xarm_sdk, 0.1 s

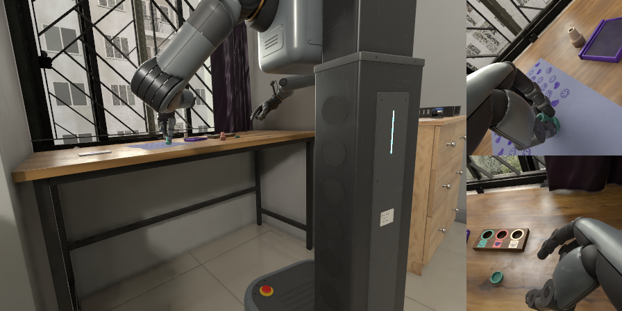R 599 -144 855, -20 68 -71, 98 10 -19, 28, tips 17 16 124, 26 77 125, 6 43 75, -13 40 67. L 550 336 792, 14 4 -99, -99 -5 -14, 7, tips 16 -34 123, 24 -54 124, 6 -60 124, -14 -43 56. Base. Camera -447 493 854, 90 -41 -16, -43 -90 -5
right.set_servo_cartesian([599.5, -143.9, 854.7, -165.3, -42.9, 85.5])
right.set_gripper_position(249)
right.move_thumb(17.0, 15.7, 123.7)
right.move_index(26.3, 77.1, 124.7)
right.move_middle(5.6, 43.4, 74.8)
right.move_ring(-13.1, 40.3, 66.6)
left.set_servo_cartesian([549.7, 336.4, 791.7, -171.7, 1.8, -86.9])
left.set_gripper_position(59)
left.move_thumb(16.4, -33.6, 123.0)
left.move_index(24.1, -54.0, 123.9)
left.move_middle(5.6, -59.5, 124.2)
left.move_ring(-13.5, -42.7, 56.3)
base.move(0.0, 0.0, 0.0)

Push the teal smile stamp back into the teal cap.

right.set_servo_cartesian([599.9, -143.6, 854.5, -165.3, -42.9, 85.5])
right.set_gripper_position(250)
right.move_thumb(17.2, 15.5, 122.9)
right.move_index(26.3, 77.1, 124.6)
right.move_middle(5.6, 43.4, 74.5)
right.move_ring(-13.3, 40.3, 65.9)
left.set_servo_cartesian([549.5, 336.7, 788.9, -171.9, 1.8, -86.9])
left.set_gripper_position(0)
left.move_thumb(18.4, -54.6, 115.0)
left.move_index(23.1, -45.2, 120.0)
left.move_middle(5.6, -47.6, 118.5)
left.move_ring(-13.5, -43.2, 56.4)
base.move(-0.2, 0.0, 0.0)
